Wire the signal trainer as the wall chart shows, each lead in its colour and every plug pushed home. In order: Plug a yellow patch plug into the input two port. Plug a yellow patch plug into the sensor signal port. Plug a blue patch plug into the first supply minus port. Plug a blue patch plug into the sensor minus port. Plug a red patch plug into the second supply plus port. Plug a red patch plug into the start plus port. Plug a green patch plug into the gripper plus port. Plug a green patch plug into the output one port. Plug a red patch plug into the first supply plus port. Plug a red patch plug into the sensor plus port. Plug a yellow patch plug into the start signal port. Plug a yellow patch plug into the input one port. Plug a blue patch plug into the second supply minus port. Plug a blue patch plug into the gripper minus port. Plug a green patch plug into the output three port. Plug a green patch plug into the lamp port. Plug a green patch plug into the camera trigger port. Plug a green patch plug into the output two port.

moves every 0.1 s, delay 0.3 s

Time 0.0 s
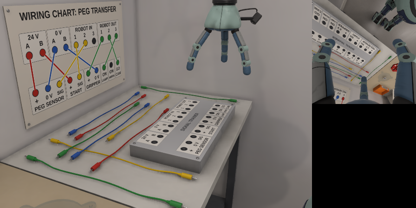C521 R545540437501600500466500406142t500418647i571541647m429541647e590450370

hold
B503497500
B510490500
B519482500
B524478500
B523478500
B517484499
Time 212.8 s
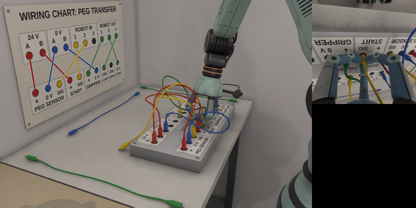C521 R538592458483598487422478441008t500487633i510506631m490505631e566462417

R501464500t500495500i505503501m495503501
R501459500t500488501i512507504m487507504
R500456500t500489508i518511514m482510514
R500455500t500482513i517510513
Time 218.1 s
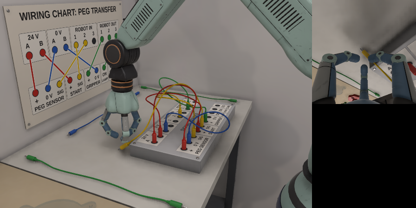C521 R478595437496600497597503476022t500481632i516510632m484510632e537475408

hold
R502507500501499499500
R504513501501498499500
R503513501501499499500
R501511501
R500509500
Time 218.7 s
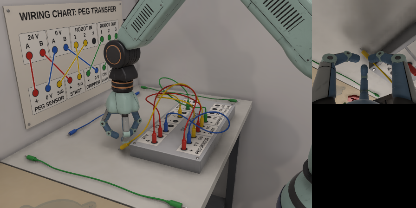C521 R478596437497600498597502476022t500481632i516510632m484510632e537475409

R500506500m499500500
hold
hold
Rt500505500i496498500m504498500
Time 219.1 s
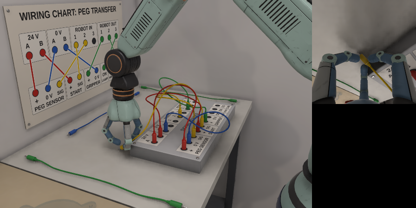C521 R479601437498600498597502477022t500481632i516510632m484510632e535477410

hold
Rt500505500i496497500m504498500
Rt500504500i496497500m504498500
Rt500499500i501500500m504498500
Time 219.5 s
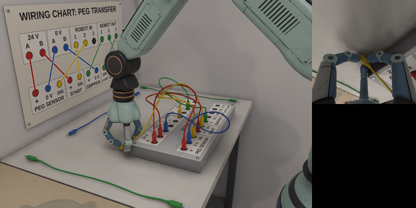C521 R479601437498600499597502477016t500484633i514509632m486508632e535478410

R501497500t500501498i497498497m504498497
R500492500t500502498i495498496m505497496
R497485502t500504498i493497496m506497496
R495480503t500504499i493497497
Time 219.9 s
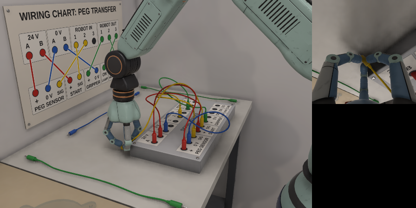C521 R479601437498600499597502477013t500485633i513507633m487507633e535478410

R492477504t500503499i493497497m507498496
R491479504t500503499i492497496m508498495
R494487502i492497494m509497494
Rt500503498i491497494
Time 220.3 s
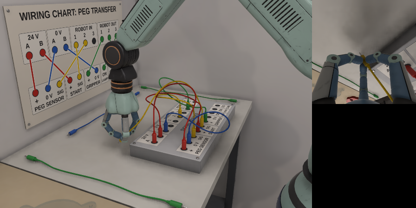C521 R477594438498600499597502477009t500489631i512506632m488505632e537475409

Ri490496493m510496493
Rt500503498i489496493m511496493
R500499501i490496493m510497493
R497490504500499499500t500502500i490497494m509497494
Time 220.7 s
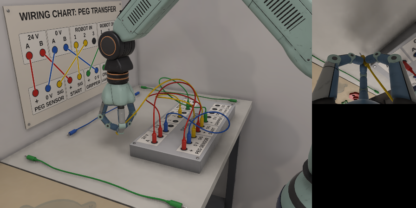C521 R475589439498600499597502477008t500490630i512505632m488505632e538474408

R492480508500497497500t500501500i491498494m509498494
R488469512500494493500
R486460516500491490500
R487457525501489488500t500500501m508499495
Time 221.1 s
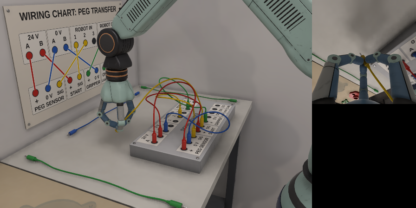C521 R474585440500600499598500479007t500490630i512505632m488505632e538474408

R493462534501489487500
R504475544500489486500
R515490550500488486500i491499495m509499495
R521502552501488486500
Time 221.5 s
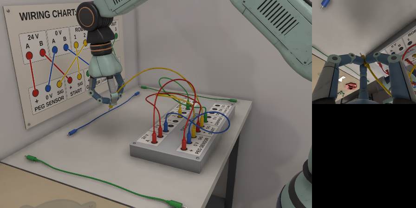C521 R469569449514599500599486492008t500490630i512505632m488505632e534478410

R523510551501488486500
R522522545501489486500m508499495
R521534535501489487500i491499494
R523541517502489487500
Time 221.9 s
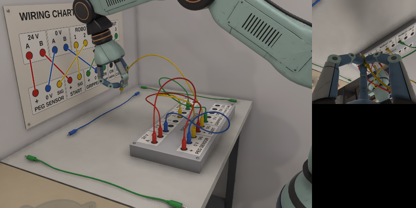C521 R476565471533594505594466509008t500490631i512506632m488505632e528492420

R526540500502489488500m509499494
R530527489501493493500m509499495
R533513484t500499500
R534505484t500503499i492496496m508497496
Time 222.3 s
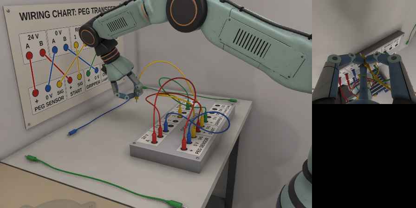C521 R486580483550586513583449523008t500490631i511506632m488505632e524504427

R531502485
R527501486
R527501487t500503498m509497495
R526501488i491496495
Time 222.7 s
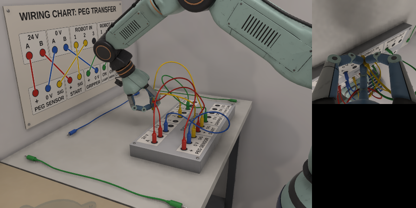C521 R501585476552584515580445526008t500490631i512505632m488505632e529493423

R524500488t500503498
R519500491
R513500494
R507500497m509496494
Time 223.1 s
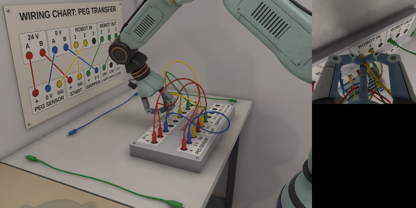C521 R513586471552584515580446526007t500491631i512505633m488505633e535483420

R503500498
hold
hold
hold
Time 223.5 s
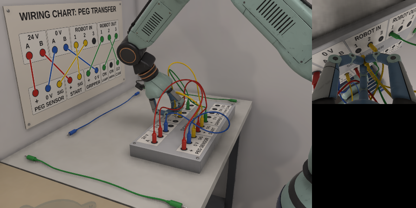C521 R518586469552584515580446526007t500491631i512505633m488505633e538479418

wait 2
R500501500500498502500
R500502500500495504500
R500503500500494504500
R501503500500495504500
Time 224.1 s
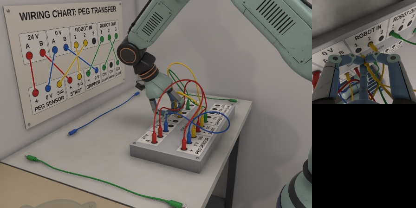C521 R518586468552584515580446526007t500491631i512505633m488505633e539478418

R500503500500497503500
R500504500
R500505500
R500505500
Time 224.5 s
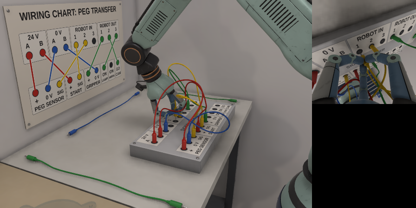C521 R518587468546587519581451532007t500491631i512504633m488505633e541476417

R500505500
R500505500
R500504500
hold
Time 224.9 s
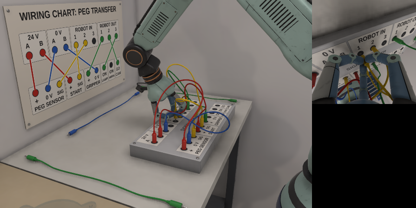C521 R518589468545587519581451533007t500491631i512505633m488505633e540477417

hold
R501500501498496505500
R502500502495492509500t500501500i493498496m507498496
R504499501494491511500t500497501i498501498m502501498
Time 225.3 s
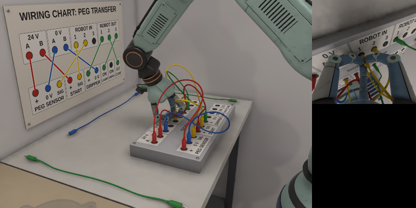C521 R518590468545587519581451533007t500491630i512504633m488505633e540477417

R503498501494491511500t500494502i501503499m499503500
R503498502494491511500t500494502i502504500
R503498502494492510500i501504500m499504500
R502499502496495507500
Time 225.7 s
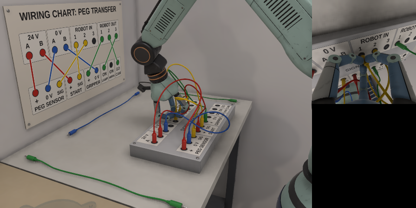C521 R518590468532593517582464545008t500490631i512504633m488505632e546472416

hold
R500500500i500499500
Rt500505500i496497500m504498500
hold
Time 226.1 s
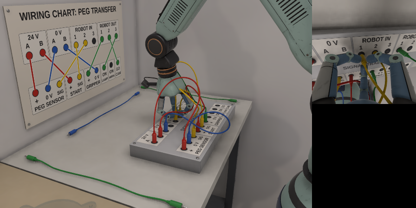C521 R519590469519597513581477555015t500485633i513508633m487508632e550469416

Rm504497500
Rt500504497i495497496m505497496
Rt500510494i488493491m511493491
Rt500513491i484491487m515491487
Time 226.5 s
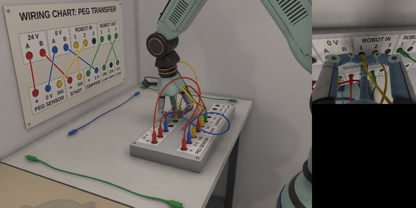C521 R518590469519597512581478555010t500487633i511507633m488507633e550469416

Rt500512492i486492489m514492489
R500501500t500511492i487493490m512492490
R500502500t500511493i488493491m511493491
R501504501t500510494i489494492m510494493
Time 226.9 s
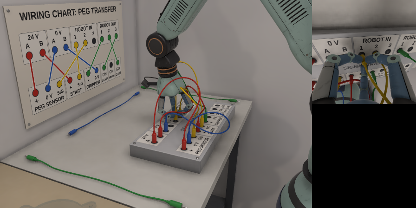C521 R518590469519597512581478555008t500487633i510506632m490506632e550469416

R501506501
R501508501t500509494
R501509501
R501509501
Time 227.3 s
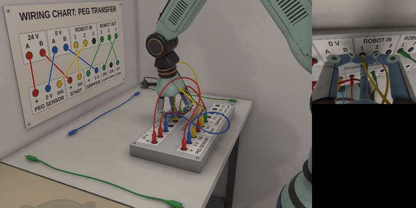C521 R518590469518598512581478555007t500488633i510505632m490506632e550469416

R501508501t500510494m511493492
Ri488493492
Rt500510494i487492491m512492491
Rt500511493i487492490m513491490
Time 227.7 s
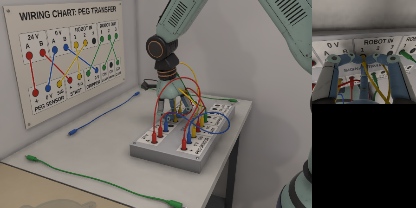C521 R518592468518598512581478555007t500488632i510506632m490507631e549470417

hold
Ri486492490
R501502501m514491490
R501499501
R501498501t500507495i492495493m509494493
R501496501t500497498i501501498m499500498
R501487501t500491501i509505501m492504501
R500475500t500495500i506504501m495503501
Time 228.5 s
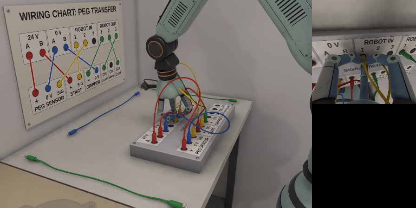C521 R518592468518598512581478555007t500488633i510506632m490506631e549470417

R500461499t500485502i515509502m483510502
R500450500t500495500i505503501m491506502
R500441500t500488501i513507504m481512503
R498436500t500488508i518510514m472517513
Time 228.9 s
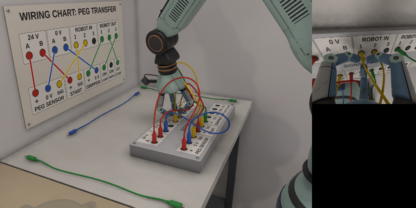C521 R518584469519597513581478555021t500481633i516509632m484509632e554466413

R488440499498500502500t500481513i517510513m480512513
R474449500496501506500t500491507i506504504m498501504
R458477500494502510500t500496504i500500501m507495501
R445506501492503513500t500503498i495497494m504497501
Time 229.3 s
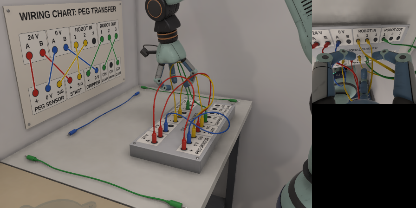C521 R517558469518598513581478555063t500466638i533519642m460524642e562459405

R440526501491503515500t500507492i496497494m508495494
R441534501491503516500t500513488i491495489m512493488
R443536500491503516500i490495492m512494488
R444536500492503516500i490495495m510495493
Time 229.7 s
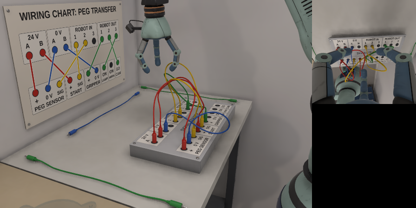C521 R501550468505600504584494553068t500459645i535520644m461522645e557462409

R443537500492503517500i492496498m508495497
R443537501491503517500m505497499
R443538501491503517500t500502500i498498500m504498500
R445538500492503516500t500500501m501500500
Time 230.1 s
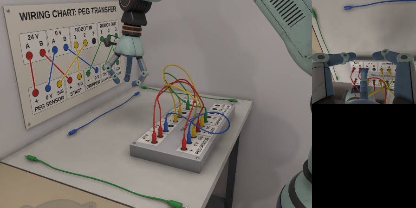C521 R475564468483598491585519549042t500472633i524515633m474515633e546473419

R448539499492504515500t500502498i495496497m507496497
R452540499493504514500t500504499i499500500m501499500
R463537498496502510500t500505498i495498498m504497498
R475532497t500502500i502502501m498501501
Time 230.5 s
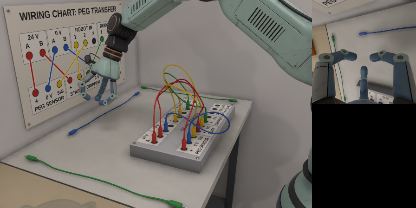C521 R449579467461590480580544541033t500473633i520512633m480512633e534489428

R486524497t500501501m498501501
R492518498t500500501
R496510499
R499506499
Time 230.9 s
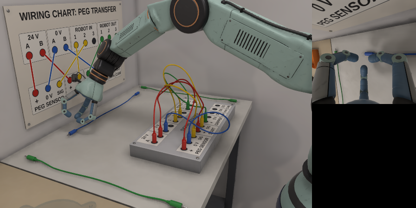C521 R433594466449582475574557536025t500477632i517510631m483510631e526506432

hold
hold
hold
hold
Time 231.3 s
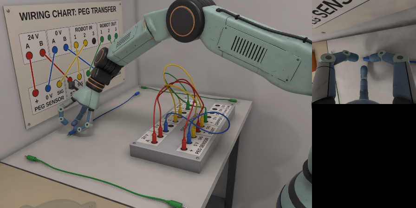C521 R430599465448582476574557535029t500477633i519512632m481511632e524511432

hold
R499503501
R499507501
R499509500499499500500
R499509500
R500508500500500500500
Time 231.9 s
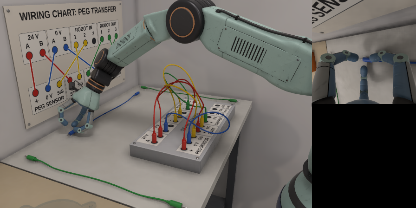C521 R430600466448582476574557535029t500477633i519512632m481511632e524511433

R500506500
hold
R500504500
Rm499502501
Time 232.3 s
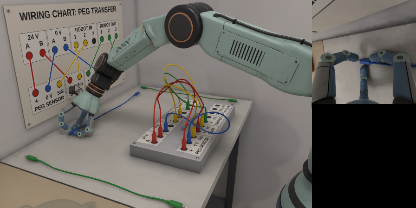C521 R430603466448582475574557536028t500477633i519511632m481511632e524514433

Rt500512500i490495501m510496501
hold
Rt500503500i497499500m503500500
Rt500499498i498500497m503500497
Rt500499498i498500497
